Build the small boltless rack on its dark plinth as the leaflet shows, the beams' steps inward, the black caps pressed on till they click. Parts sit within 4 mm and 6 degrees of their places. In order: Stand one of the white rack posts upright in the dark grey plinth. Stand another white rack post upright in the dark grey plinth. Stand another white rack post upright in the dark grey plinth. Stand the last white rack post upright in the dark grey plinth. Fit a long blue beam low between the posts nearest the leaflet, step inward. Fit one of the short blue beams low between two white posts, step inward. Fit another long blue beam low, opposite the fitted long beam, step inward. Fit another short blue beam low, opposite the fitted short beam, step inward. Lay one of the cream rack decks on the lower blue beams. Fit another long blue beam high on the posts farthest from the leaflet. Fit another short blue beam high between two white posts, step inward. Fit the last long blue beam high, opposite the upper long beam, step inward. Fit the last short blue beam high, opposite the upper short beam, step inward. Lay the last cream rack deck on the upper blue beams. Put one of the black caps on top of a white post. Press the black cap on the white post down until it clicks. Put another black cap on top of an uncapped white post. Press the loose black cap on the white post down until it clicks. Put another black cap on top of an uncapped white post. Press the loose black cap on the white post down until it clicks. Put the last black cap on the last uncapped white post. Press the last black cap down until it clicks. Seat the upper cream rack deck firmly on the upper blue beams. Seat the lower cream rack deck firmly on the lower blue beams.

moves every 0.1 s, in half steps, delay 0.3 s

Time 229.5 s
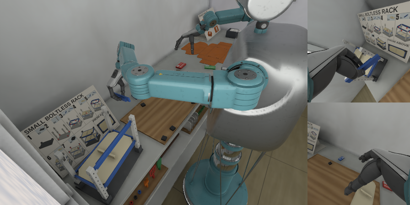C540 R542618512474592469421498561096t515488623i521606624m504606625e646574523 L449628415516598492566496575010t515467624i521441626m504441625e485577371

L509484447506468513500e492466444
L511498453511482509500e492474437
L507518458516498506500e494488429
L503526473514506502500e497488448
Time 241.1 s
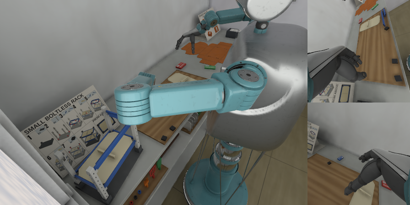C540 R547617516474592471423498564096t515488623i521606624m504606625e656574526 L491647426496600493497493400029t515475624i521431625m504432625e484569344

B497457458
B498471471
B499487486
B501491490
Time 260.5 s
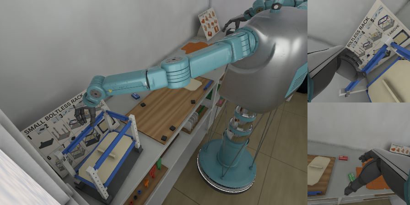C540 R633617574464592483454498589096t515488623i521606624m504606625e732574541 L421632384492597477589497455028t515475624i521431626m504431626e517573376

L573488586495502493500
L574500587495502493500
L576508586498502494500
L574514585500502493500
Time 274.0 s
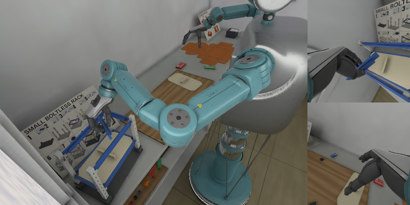C540 R557617532474592469421498561096t515488623i521606624m504606625e661574543 L441621359512599495580493560010t514467624i521442624m505441625e509584328

L437514446503462508500
L445514453503462508500
L453516457505466507500
L459520463506474508500
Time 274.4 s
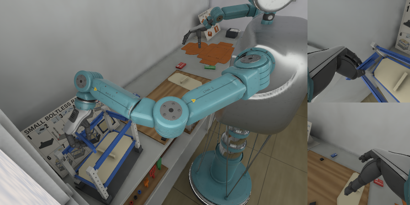C540 R557617532474592469421498561096t515488623i521606624m504606625e661574543 L427622344510599500560494580010t514467624i521442624m505441625e505584337

L471524476503484508500
L484526487502494506500
L492520496
L496512498
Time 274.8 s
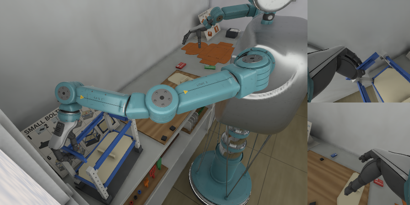C540 R557617532475592469421498561096t515488623i521606624m504606625e661574543 L419627337506600505544493590010t514467624i521442624m505441625e500582348

hold
L498502501
hold
hold
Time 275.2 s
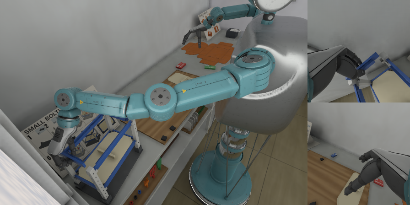C540 R557617532474592469421498561096t515488623i521606624m504606625e661574543 L418630336504600506544493590010t514467624i521442624m505441625e500583349

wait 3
L498502501503498500500
L498504501505496504500
L498508501509498509500
L502512499508500511500
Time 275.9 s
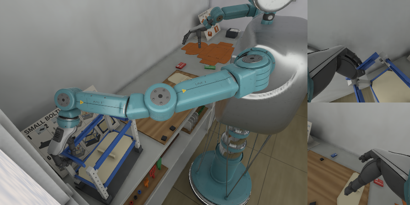C540 R557617532474592469421498561096t515488623i521606624m504606625e661574543 L417630336504600507543492590010t514467624i521442624m505441625e500583349

L505514497508500514500
L506512498508500514500
L508508497506500513500
L508506497504500509500
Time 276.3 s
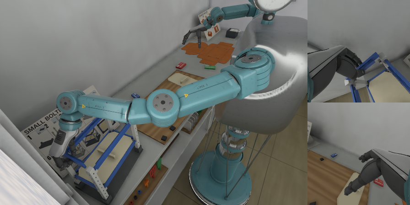C540 R557617532474592469421498561096t515488623i521606624m504606625e661574543 L417632336496599512543491590010t514467624i521442624m505441625e503586342

L505508497500500500500
L500510500496500491500
L497512502494500485500
L495512503493500483500
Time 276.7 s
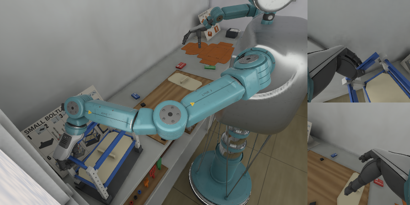C540 R557617532474592469421498561096t515488623i521606624m504606625e661574543 L418634336490599514544491590010t514467624i521442624m505441625e506589335

L495510503492500486500
L497508502493500490500
L498506501495500493500
L499504498497500495500
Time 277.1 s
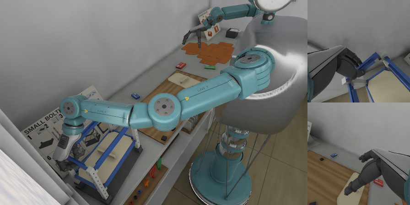C540 R557617532475592469421498561096t515488623i521606624m504606625e661574543 L418636336501600510542491590010t514467624i521442624m505441625e501587346

hold
hold
hold
L500500500
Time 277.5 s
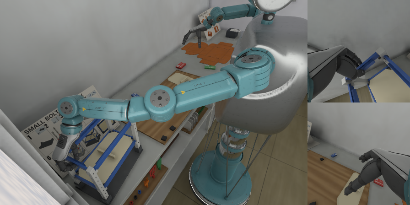C540 R557617532474592469421498561096t515488623i521606624m504606625e661574543 L418637336505600507542491590010t514467624i521442624m505441625e500585351

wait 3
L500506500
L501510502502500499500
L501512502
L498510501
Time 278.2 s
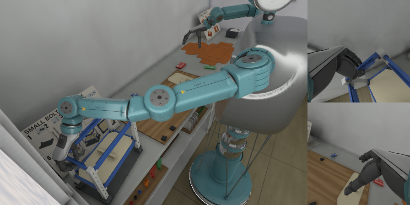C540 R557617532474592469421498561096t515488623i521606624m504606625e661574543 L418638336505600507542491590010t514467624i521442624m505441625e500586351

L500512500
L500514500498500501500
L500514500
L500510500
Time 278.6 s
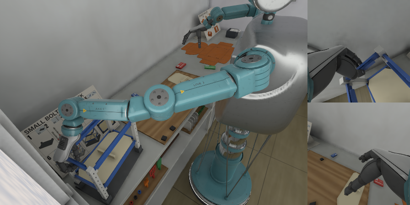C540 R557617532474592469421498561096t515488623i521606624m504606625e661574543 L418640336506600508542491590010t514467624i521442624m505441625e499586352

L500506500
L500504500
hold
hold
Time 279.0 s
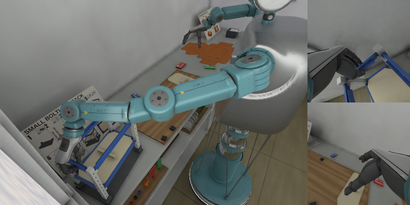C540 R557617532474592469421498561096t515488623i521606624m504606625e661574543 L418642336505600507542491590010t514467624i521442624m505441625e500587352

hold
Lt501509500i500489499m500487500
Lt502514499i499489499m501489498
Lt503518499i498489499m501489498
Lt501506500i499492500m500495500
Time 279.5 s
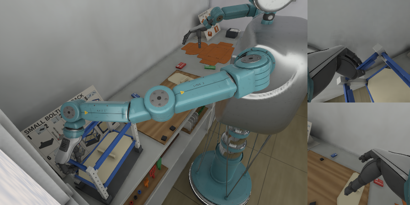C540 R557617532474592469421498561096t515488623i521606624m504606625e661574543 L418642336505600507542491590016t515469624i521438624m505437624e500587352

Lt499496501i500499502m499500502
Lt499491501i501502502m499502502
Lm499503501
hold
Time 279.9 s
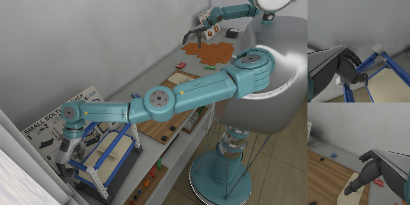C540 R557617532474592469421498561096t515488623i521606624m504606625e661574543 L418643336505600507542491590033t516478624i520429624m505430625e500588352

hold
Li500501500
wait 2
L501476502t500498499
L500452507500504500500t499500500i500501500m500501500
L500448532499512498500
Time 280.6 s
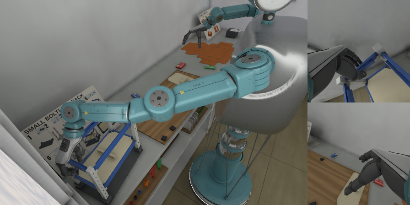C540 R557617532474592469421498561096t515488623i521606624m504606625e661574543 L418643336505600507542491590025t516473625i521433625m504432625e500588352

L504460561500520497500
L514470586500524497500e503498480
L527478596499526496500
L539484600499524496500
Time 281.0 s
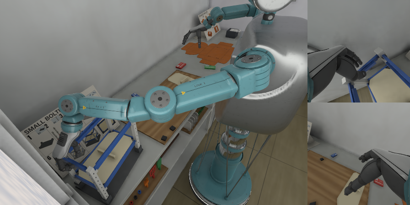C540 R557617532474592469421498561096t515488623i521606624m504606625e661574543 L418634341506600506547491588024t515473624i521434625m504433625e500586349

L547486597500522497500
L553490595502522499500
L557494592500522500500
L562500581500522500500
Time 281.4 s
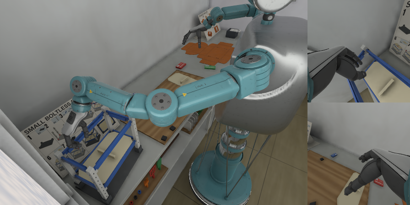C540 R557617532475592469421498561096t515488623i521606624m504606625e661574543 L424630361509600504562491578024t515473625i521434625m504433625e501587345

L563504568501520502500
L556512548501520502500e511508477
L545516529501518502500
L526512513501510502500
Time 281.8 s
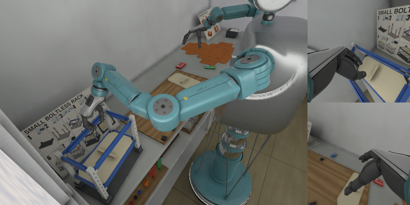C540 R557617532475592469421498561096t515488623i521606624m504606625e661574543 L436629378509600502574492567024t515473625i521434625m504433625e503591343

hold
hold
hold
hold
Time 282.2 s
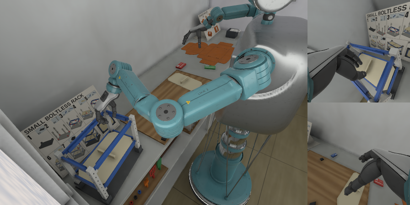C540 R557617532474592469421498561096t515488623i521606624m504606625e661574543 L444631384507600502580493559024t515473625i521434625m504433625e505592340

B500499499
B500491491
B499477477
B498462461
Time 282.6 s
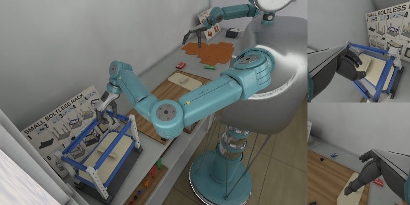C540 R557617532474592469421498561096t515488623i521606624m504606625e661574543 L444631384507600502580493560024t515473625i521434625m504433625e505592340

B498450450
B497445445
B497446446
B498453452
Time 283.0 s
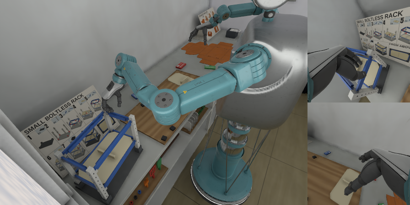C540 R577617550471592472428498569096t515488623i521606624m504606625e682574550 L449631414507600502586493551024t515473625i521434625m504433625e505592364

B499465464
L498502497 B499480479
hold
hold
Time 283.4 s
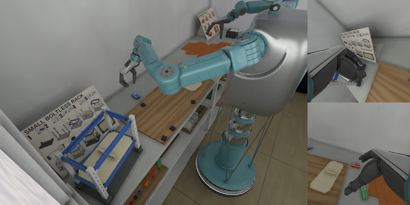C540 R609618571467591476438498579096t515488623i521606624m504606625e712574555 L463631456507600500592493538024t515473625i521434625m504433625e510592397

hold
hold
hold
hold
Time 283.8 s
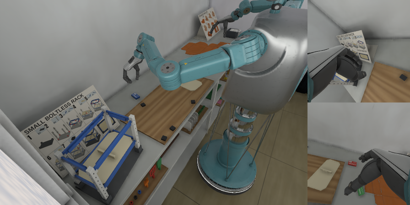C540 R610617571468592477439498579096t515488623i521606624m504606625e714574555 L463631457507600500593493537024t515473625i521434625m504433625e510592399

hold
hold
hold
L507514520499508498500
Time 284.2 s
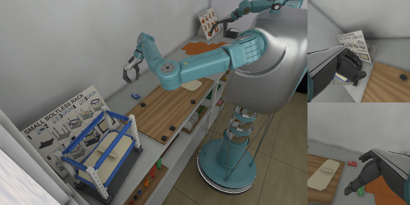C540 R610617571467592477439498579096t515488623i521606624m504606625e714574556 L464631458507600500593493537024t515473625i521434625m504433625e510592399

L510532542500518497500
L508550563499524496500
L509560575498524497500
L519566582499524498500
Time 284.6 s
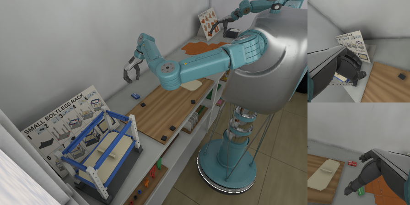C540 R611617572467592477439498579096t515488623i521606624m504606625e714574556 L465634462508600500595492531024t515473625i521434625m504433625e510593402

L533566585500524497500
L544562584500522500500
L553558582500522500500
L559556580500520500500e516524554
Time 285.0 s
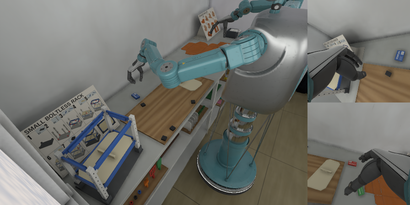C540 R611617572467592477439498579096t515488623i521606624m504606625e714574556 L469647478511599497598490514024t515473625i521434625m504433625e512599414

L561554579500520500500e519520555
L564552580502520499500
L567550577502520499500
L569550576501520502500
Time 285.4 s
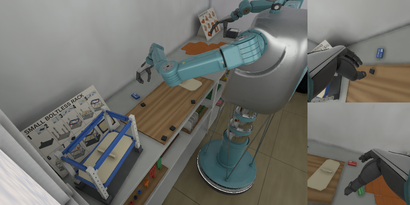C540 R611617572467592477439498579096t515488623i521606624m504606625e714574556 L480659495510599495599490499024t515473625i521434625m504433625e516605426

L570548575501520502500
L574546573501520502500
L575544572501520502500e540516557
L580542571503522500500e543514558
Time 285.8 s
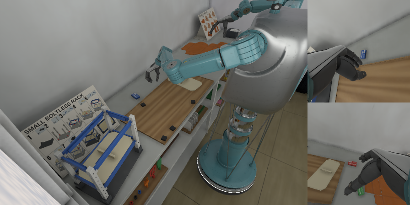C540 R611617572467592477439498579096t515488623i521606624m504606625e714574556 L495670512509599494598490485024t515473625i521434625m504433625e523610438

L580540571503522500500e549512556
L583538569503524500500
L585536568502524503500
L588532565504524502500
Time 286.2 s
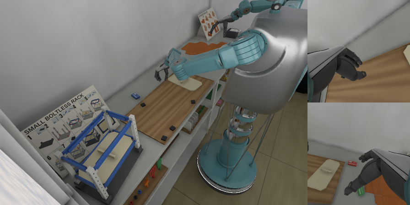C540 R611617572467592477439498579096t515488623i521606624m504606625e714574556 L511679527508599493595490470024t515473625i521434625m504433625e532613450

L593528562504526502500e555502547
L597516554505528504500e542494539
L597506547506530505500e536496526
L589500535507530503500
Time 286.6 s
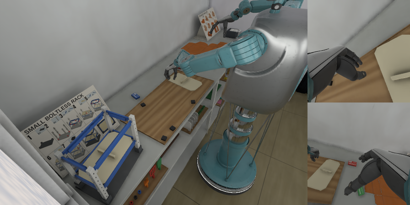C540 R611617572467592477439498579096t515488623i521606624m504606625e714574556 L529686540505600494588492453024t515473625i521434625m504433625e545615461

L573500527507526503500
L550502519504520502500
L529502514504516502500
L513502508
